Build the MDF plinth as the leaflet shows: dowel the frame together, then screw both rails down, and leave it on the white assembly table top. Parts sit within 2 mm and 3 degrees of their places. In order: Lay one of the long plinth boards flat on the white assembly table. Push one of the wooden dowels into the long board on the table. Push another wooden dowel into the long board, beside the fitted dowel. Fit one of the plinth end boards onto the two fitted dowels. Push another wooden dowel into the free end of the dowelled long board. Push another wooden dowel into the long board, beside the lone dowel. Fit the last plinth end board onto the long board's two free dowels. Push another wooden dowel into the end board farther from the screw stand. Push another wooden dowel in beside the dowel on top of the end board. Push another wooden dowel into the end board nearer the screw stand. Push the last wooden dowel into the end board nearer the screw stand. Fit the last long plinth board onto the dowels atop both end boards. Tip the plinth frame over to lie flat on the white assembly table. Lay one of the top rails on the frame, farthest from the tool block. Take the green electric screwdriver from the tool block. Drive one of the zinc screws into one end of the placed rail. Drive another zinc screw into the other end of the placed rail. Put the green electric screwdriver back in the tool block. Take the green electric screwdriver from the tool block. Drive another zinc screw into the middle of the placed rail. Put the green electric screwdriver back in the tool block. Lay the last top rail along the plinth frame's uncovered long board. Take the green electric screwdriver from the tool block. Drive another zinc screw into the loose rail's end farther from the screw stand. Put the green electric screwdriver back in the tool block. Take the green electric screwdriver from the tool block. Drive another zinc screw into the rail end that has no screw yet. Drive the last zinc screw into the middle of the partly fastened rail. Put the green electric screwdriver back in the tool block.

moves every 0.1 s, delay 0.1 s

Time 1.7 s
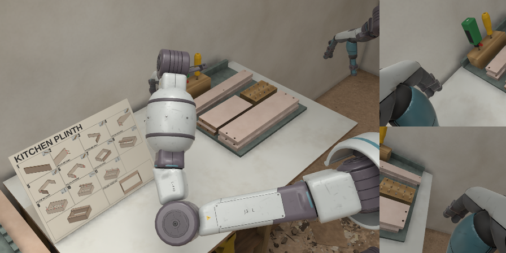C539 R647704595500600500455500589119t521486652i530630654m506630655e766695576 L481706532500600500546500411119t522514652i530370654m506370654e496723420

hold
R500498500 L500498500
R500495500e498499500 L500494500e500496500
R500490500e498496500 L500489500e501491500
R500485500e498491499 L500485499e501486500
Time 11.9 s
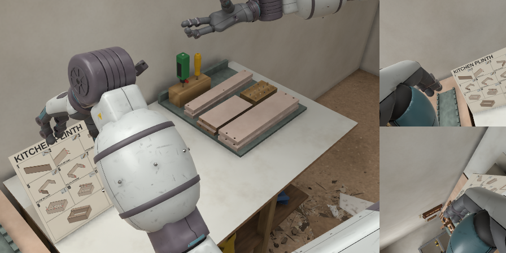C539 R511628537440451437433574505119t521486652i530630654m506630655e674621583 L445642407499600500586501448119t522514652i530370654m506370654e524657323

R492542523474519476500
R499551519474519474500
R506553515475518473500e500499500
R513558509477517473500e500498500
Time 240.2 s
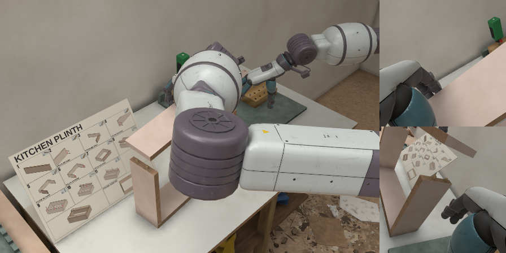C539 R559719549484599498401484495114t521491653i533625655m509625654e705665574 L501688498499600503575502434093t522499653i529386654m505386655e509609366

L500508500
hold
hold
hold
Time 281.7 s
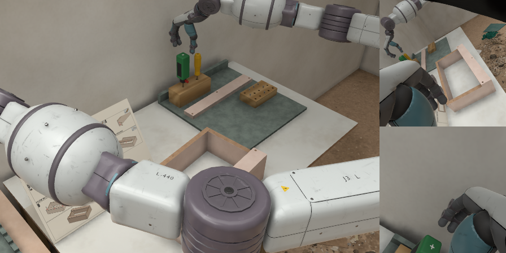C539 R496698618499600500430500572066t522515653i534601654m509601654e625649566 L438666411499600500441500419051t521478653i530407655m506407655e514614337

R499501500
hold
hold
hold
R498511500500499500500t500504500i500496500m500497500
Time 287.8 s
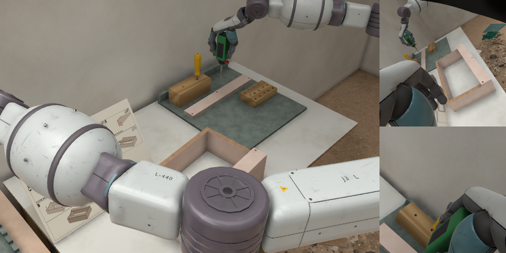C539 R537702611499600500415499553036t522530653i534586654m510585655e670652579 L438666411500600501441500419051t521478653i530407655m506407655e514614337

R553504506500486499500
R551505506499486499500
R545513504498487499500
R536520503498490499500
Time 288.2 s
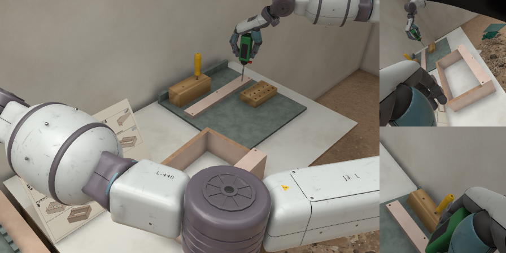C539 R559704613500600501406500535036t522530653i534586654m510585655e693648580 L439666412499600500441500419051t521478653i530407655m506407655e514614337

R520521502499494500500
R507518501
R500511500
R499503500499500499500
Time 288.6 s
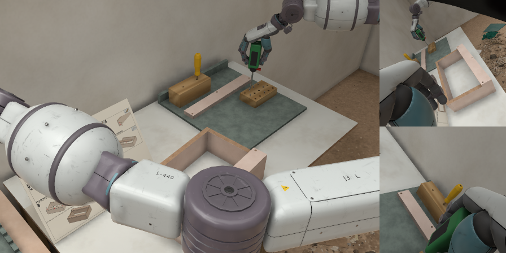C539 R567713613500600500404500527036t522530653i534586654m510585655e702648579 L438666411499600500441500419051t521478653i530407655m506407655e514614337

R500499500
hold
hold
hold
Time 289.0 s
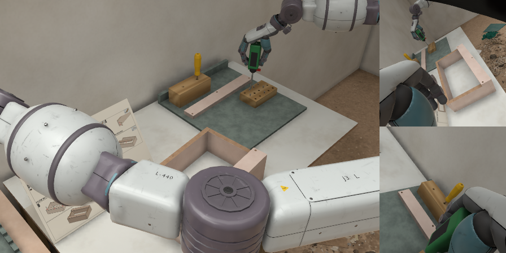C539 R567713613501600499404501527036t522530653i534586654m510585655e701649579 L438666411499600500441500419051t521478653i530407655m506407655e514614337

R501506500
R501513500
R501514500
R501508500
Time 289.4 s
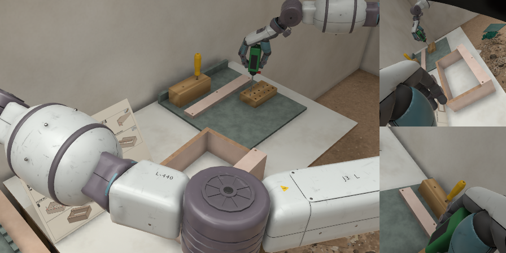C539 R567717613501600499404501527036t522530653i534586654m510585655e701650579 L438666411500600500441500419051t521478653i530407655m506407655e514614337

R501505500
R500504500
R500505500
R500505500
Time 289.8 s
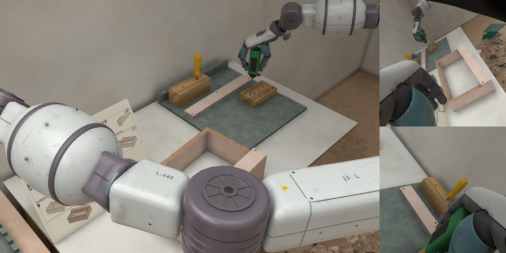C539 R567719613500600499404501527036t522530653i534586654m510585655e701651579 L438666411499600500441500419051t521478653i530407655m506407655e514614337

R501505500
hold
hold
hold
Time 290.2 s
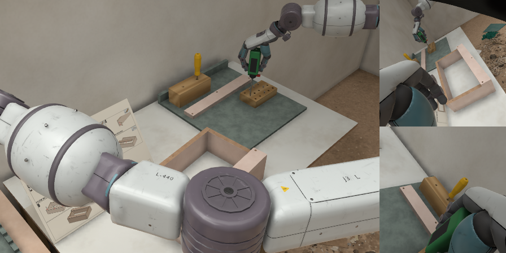C539 R567720613500600499404501527036t522530653i534586654m510585654e701651579 L438666411500600500441500419051t521478653i530407655m506407655e514614337

R500498500501500499500
R500492500501500498500
R499483500e500491502
R500474500
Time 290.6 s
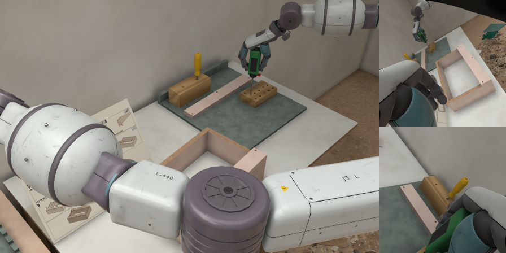C539 R567718613502600500404502527036t522530653i534586654m510585655e701651579 L438666412499600500441500419051t521478653i530407655m506407655e514614337

R501471499500500501500
R500471496
R496469486
R491468474
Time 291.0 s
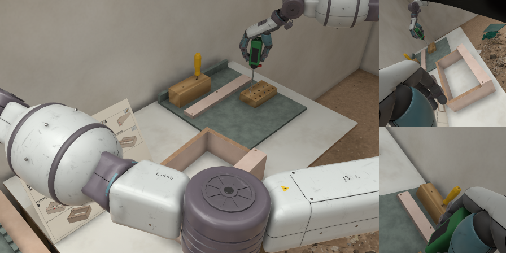C539 R567706612501600500404501527036t522530653i534586654m510585655e702647580 L438666411499600500441500419051t521478653i530407655m506407655e514614337

R487472462
R485478454
R485483450e489499502
R485486450e486499502
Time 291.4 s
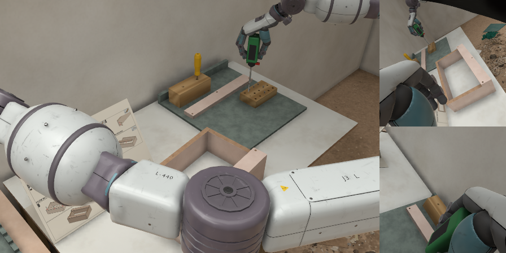C539 R561696595501600500404501527036t522530653i534586654m510585655e700645580 L438666411500600500441500419051t521478653i530407655m506407655e514614337

R484489450e483503501
R483489450499500500500e480505500
R484491449e477506500
R484493449t506541485m498478491e474507500
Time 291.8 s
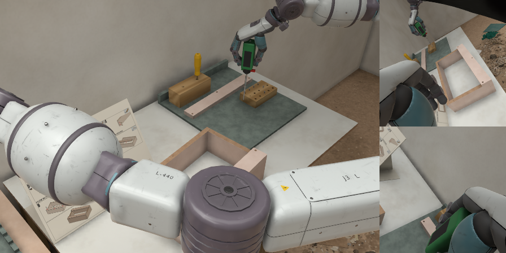C539 R553691573501600500404501528036t522530653i534586654m510585655e693646581 L438666411499600500441500419051t521478653i530407655m506407655e514614337

R484493448e471507499
R483491449e469507498
R483492450e466507497
R484495449e463508495
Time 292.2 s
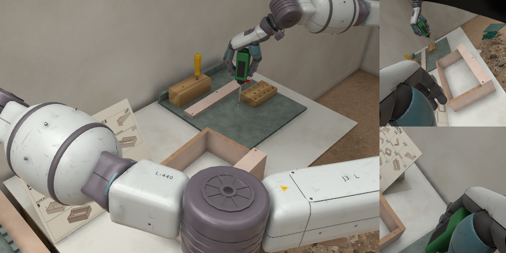C539 R546688551501600500404501528036t523529653i534586654m509584654e681649581 L438666411499600500441500419051t521478653i530407655m506407655e514614337

R483493449e461508494
R481493450e458507492
R479496450e455508489
R477496451e453507486
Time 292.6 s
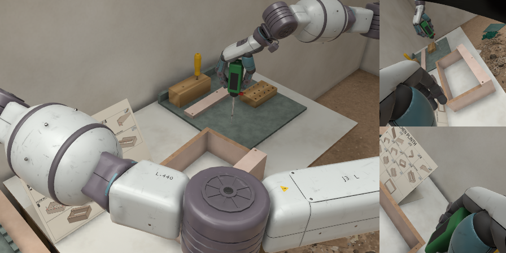C539 R538686529501600499404501528036t523529653i534586654m509584654e664653579 L438666411500600500441500419051t521478653i530407655m506407655e514614337

R477496451e453506484
R479498451t503542485m499479492e453506482
R479496451e454505480
R479496451e454503478
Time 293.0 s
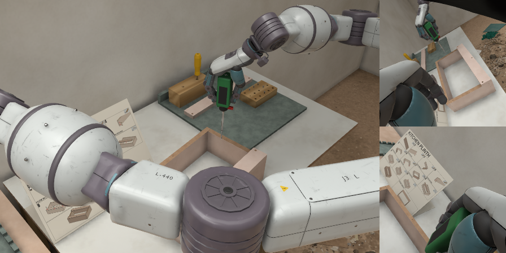C539 R527685508501600499404502527036t523529653i534586654m509584655e644656572 L438666411500600500441500419051t521478653i530407655m506407655e514614337

R480497450e454502476
R480497449e455503474
R480496450e456502471
R480496450e458500469
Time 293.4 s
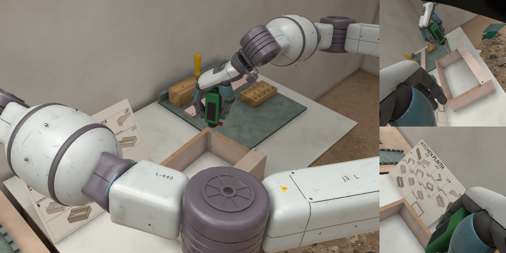C539 R518684486502600499404502527036t522529653i534586654m509585655e623657562 L438666411499600500441500419051t521478653i530407655m506407655e514614337

R481498450e460500468
R481499450e461500466
R481499450e463500464
R480498450e465498462
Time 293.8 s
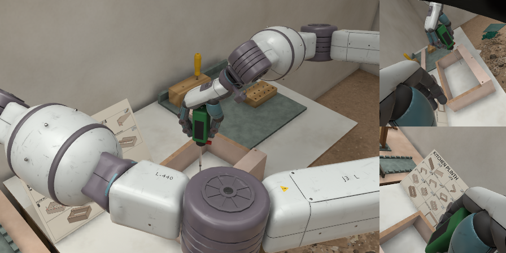C539 R509683465502600499404502527036t522529653i534586654m509585655e605657548 L438666411500600500441500419051t521478653i530407655m506407655e514614337

R481501450e467498461
R482504451e470500461
R483508455e475503463
R485512461e481504467
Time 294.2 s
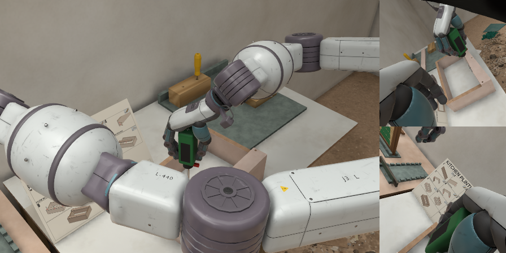C539 R500685443502600499404502527036t522529653i534586654m509585655e590657532 L438666411500600500441500419051t521478653i530407655m506407655e514614337

R491517476e491507480
R497517491
R500510501
hold
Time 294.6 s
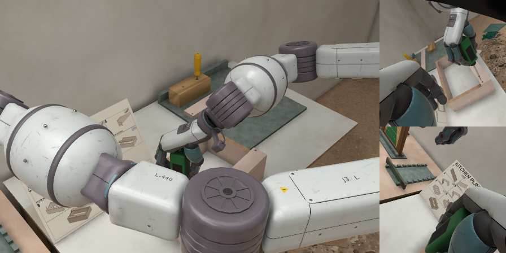C539 R496692434502600500404502527036t522529653i534586654m509585655e585660522 L438666411500600500441500419051t521478653i530407655m506407655e514614337

hold
hold
R500500499
hold
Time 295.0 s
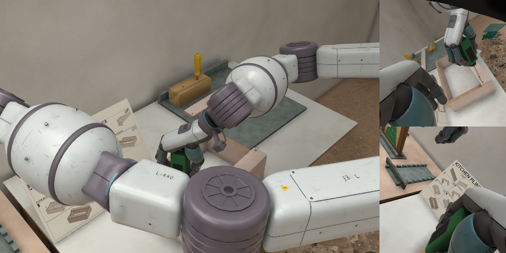C539 R496692435501600499404501527036t522529653i534586654m509585655e585660522 L438666411499600500441500419051t521478653i530407655m506407655e514614337

hold
R500499500
hold
hold
Rt503541485
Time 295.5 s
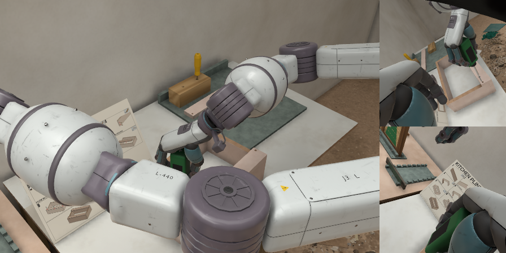C539 R496692435501600499404501527036t522529653i534586654m509585655e585660522 L438666411499600500441500419051t521478653i530407655m506407655e514614337

hold
R501501500
R503504500
R503507500
R502507500
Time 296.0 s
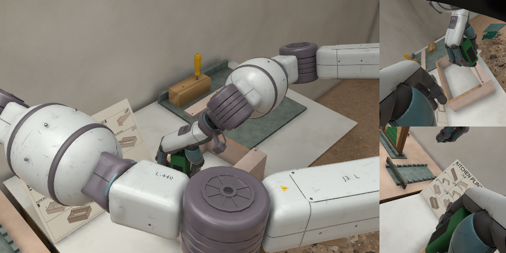C539 R497693435501600499404501527036t522529653i534586654m509585655e585661522 L438666411499600500441500419051t521478653i530407655m506407655e514614337

R500508500
R499509501
R499509501
R499507500
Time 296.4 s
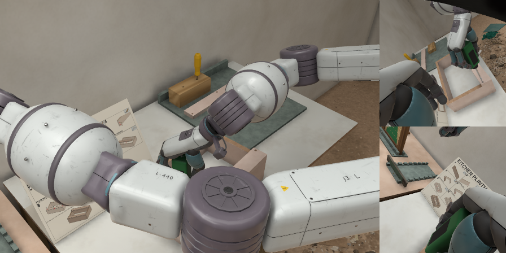C539 R497697435501600499404501527036t522529653i534586654m509585655e586663522 L438666411499600500441500419051t521478653i530407655m506407655e514614337

R500506500
R500505500
R500504500
hold
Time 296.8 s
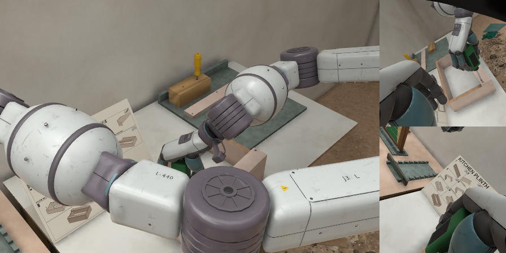C539 R496700435501600499404501527035t522529653i534585654m509585655e587665522 L438666411499600500441500419051t521478653i530407655m506407655e514614337

hold
hold
hold
R500504500
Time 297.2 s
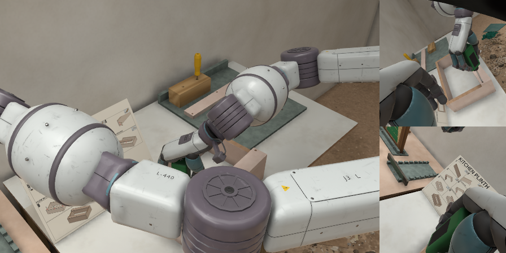C539 R497700435501600499404501527035t520529653i534585654m509585655e587665522 L439666411499600500441500419051t521478653i530407655m506407655e514614337

R500507500
R500509500
R500510501
R500511501
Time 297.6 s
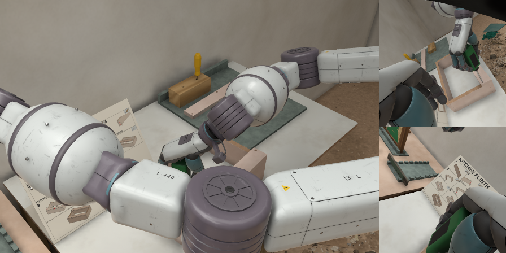C539 R497700434501600499404501527035t520529653i534585654m509585655e587665522 L439666411499600500441500419051t521478653i530407655m506407655e514614337

R499511501
R499512501
hold
hold
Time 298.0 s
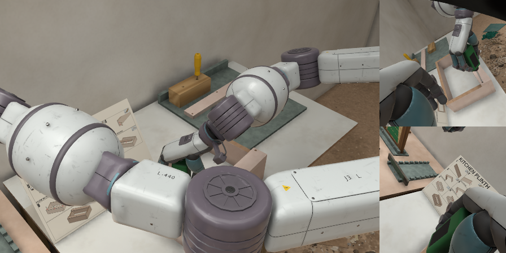C539 R497700434501600499404501527035t519529653i534584654m509585655e587666522 L439666411499600500441500419051t521478653i530407655m506407655e514614337

hold
R500511501
R500511501
R499512501
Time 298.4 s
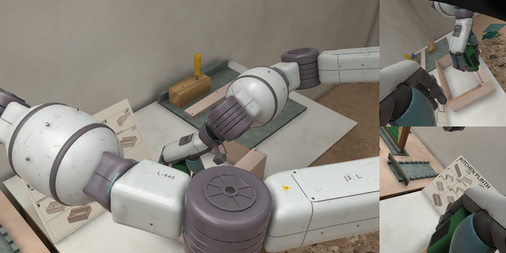C539 R497701434501600499404501527035t518529653i534584654m509586655e587666522 L439666411499600500441500419051t521478653i530407655m506407655e514614337

hold
hold
R500511501
R500512501
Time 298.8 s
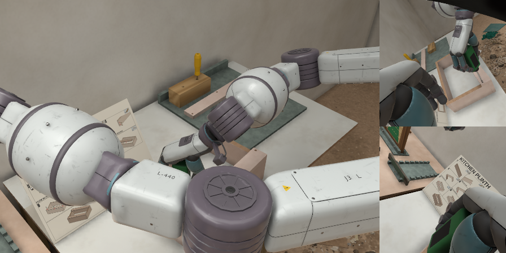C539 R497701434501600499404501527035t517529652i534584654m509586655e587666522 L439666411499600500441500419051t521478653i530407655m506407655e514614337

hold
hold
R500512501
hold
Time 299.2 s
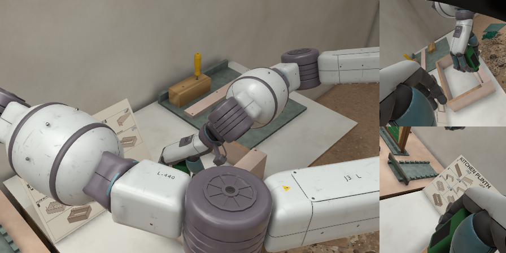C539 R497701434501600499404501527035t516530652i534584654m509586655e587666522 L439666411499600500441500419051t521478653i530407655m506407655e514614337

R500512501
hold
R500512501
R500513501
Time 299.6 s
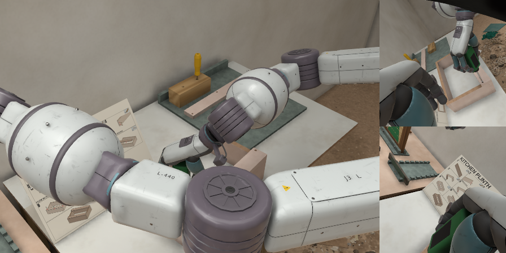C539 R497702434500600499404501526035t515530652i534583654m509586655e587667522 L439666411499600500441500419051t521478653i530407655m506407655e514614337

hold
hold
R500513501
hold
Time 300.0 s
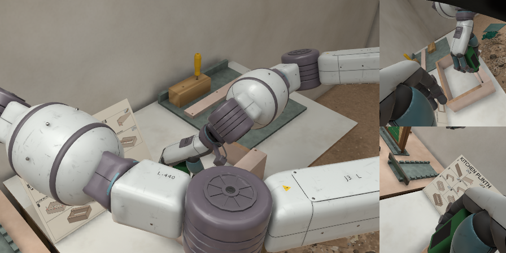C539 R497702434500600499404501526035t514530652i534583654m509586655e588667522 L439666411499600500441500419051t521478653i530407655m506407655e514614337

R500513501
hold
R500513501
hold
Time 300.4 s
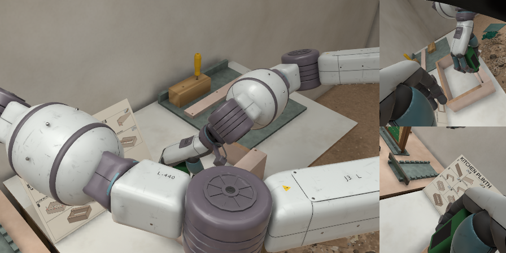C539 R497703434500600499404501526035t514530652i534583654m509587655e588667522 L439666411499600500441500419051t521478653i530407655m506407655e514614337

R500513501
R500513501
R500513501
R500513501
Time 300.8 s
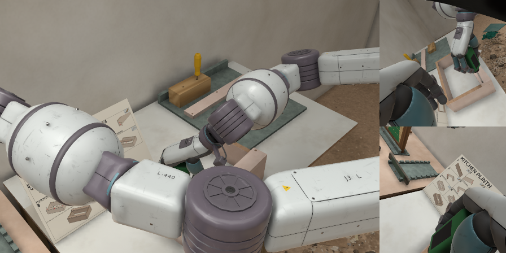C539 R497703434500600499403501526035t513530652i534583654m509587655e588667522 L439666411499600500441500419051t521478653i530407655m506407655e514614337

R500514501
hold
hold
hold
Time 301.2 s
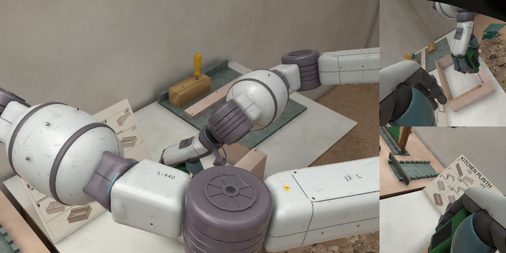C539 R496703434500600499403500526035t513530652i534583654m509587655e588667522 L439666411499600500441500419051t521478653i530407655m506407655e514614337

hold
R500514501
hold
hold
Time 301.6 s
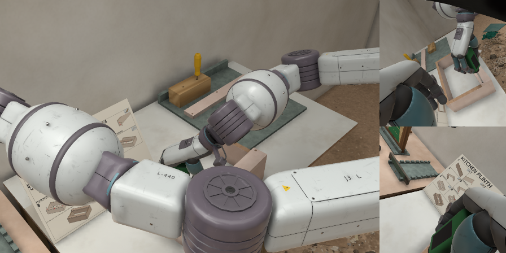C539 R496703434500600499403500526034t512530652i534582654m509587655e588668522 L439666411499600500441500419051t521478653i530407655m506407655e514614337

hold
hold
R501514501
hold
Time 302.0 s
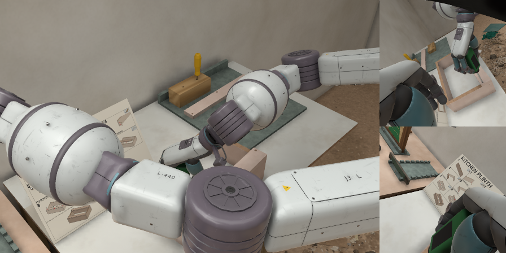C539 R496704434500600499403500526034t512530652i534582654m509587655e588668522 L439666411499600500441500419051t521478653i530407655m506407655e514614337

hold
hold
R500514501
hold
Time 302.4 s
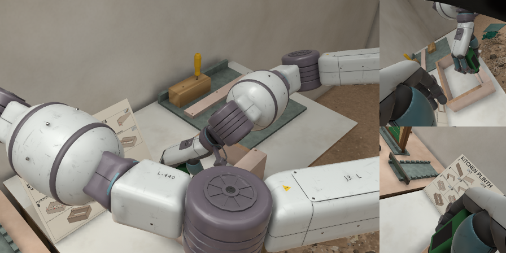C539 R497704434500600499403500526034t512530652i534582654m510587655e588668522 L439666411499600500441500419051t521478653i530407655m506407655e514614337

hold
hold
R500514501
hold
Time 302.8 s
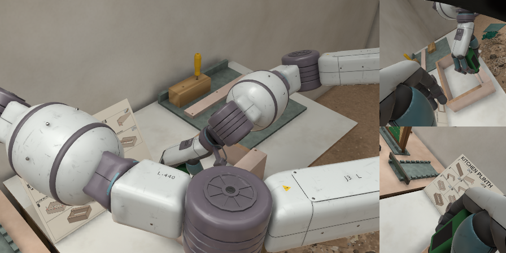C539 R497704434500600499403500526034t511530652i534582654m510587655e588668522 L439666411499600500441500419051t521478653i530407655m506407655e514614337

hold
R501514501
hold
hold
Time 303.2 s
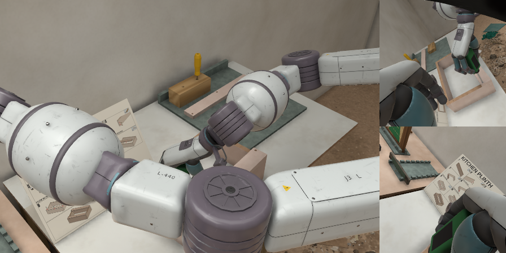C539 R496704434500600499403500526034t511530652i534582654m510587655e588668522 L439666411499600500441500419051t521478653i530407655m506407655e514614337

R500514501
hold
hold
R501514502
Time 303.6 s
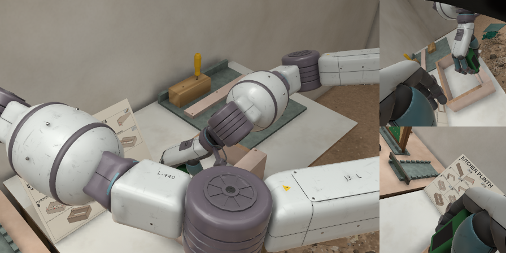C539 R496704434500600499403500526034t511530652i534582654m510588655e588668522 L439666411499600500441500419051t521478653i530407655m506407655e514614337

hold
R500514501
hold
hold
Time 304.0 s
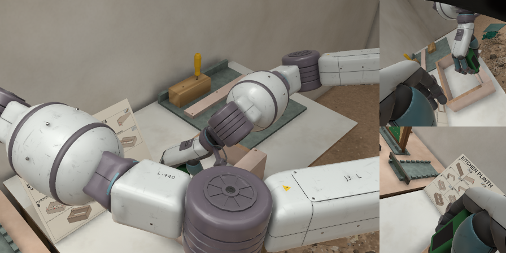C539 R496705434500600499403500526034t510530652i534582654m510588655e588668522 L439666411499600500441500419051t521478653i530407655m506407655e514614337

hold
hold
R501514502
hold
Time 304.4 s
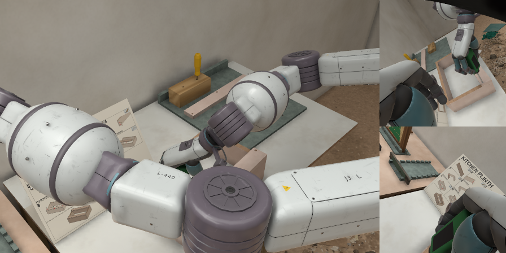C539 R496705434500600499403500526034t509531651i534581653m510588655e588668522 L439666411499600500441500419051t521478653i530407655m506407655e514614337

hold
hold
hold
hold
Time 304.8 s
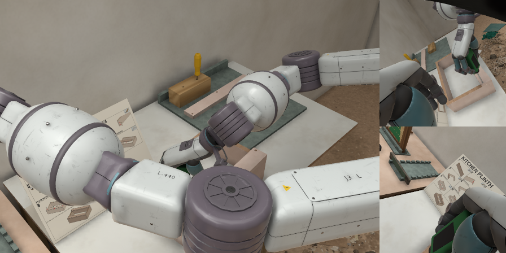C539 R496705434500600499403500525034t508531651i534581653m510588655e588668522 L439666411499600500441500419051t521478653i530407655m506407655e514614337

hold
R500506501
R501498501
R501486502
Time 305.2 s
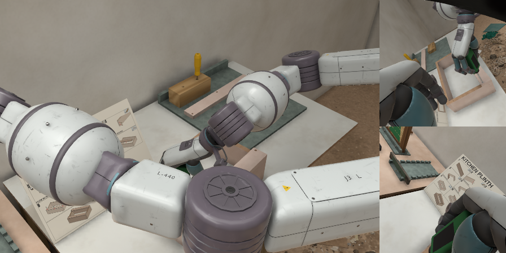C539 R497705435500600499403500526034t510530652i534581653m510588655e588668522 L439666411499600500441500419051t521478653i530407655m506407655e514614337

R504477507500500499500t511542485m498477491
R513481523500496500500t506542485m499480492e511489524
R521491540501493500500t504542485e525494541
R525498549500492499500e534498547
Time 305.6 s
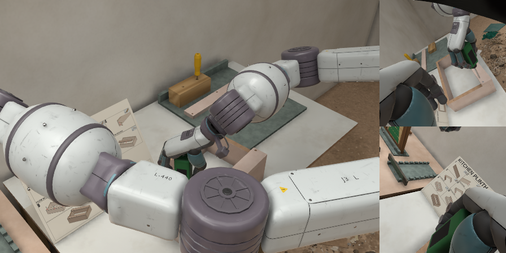C539 R499698439501600500403501524035t517529653i534584654m509585655e590665527 L438665411499600501441500419051t521478653i530407655m506407655e514614337

R525500551500491499500t504542485e539499547
R525501550500491500500e543498546
R525502548500491500500t503542485e545497544
R525501548500491499500e546495541
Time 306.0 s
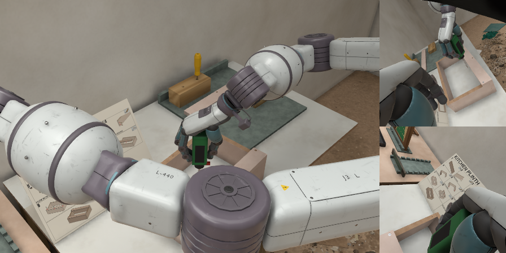C539 R510697460500600501401500511035t515529652i534583654m509586655e607664547 L438665412499600500441500419051t521478653i530407655m506407655e514614337

R525501549500491499500e548494538
R525501549500491499500e550493535
R525502549500490499500t506540486m499478492e551492532
R525502549500490499500e551491529
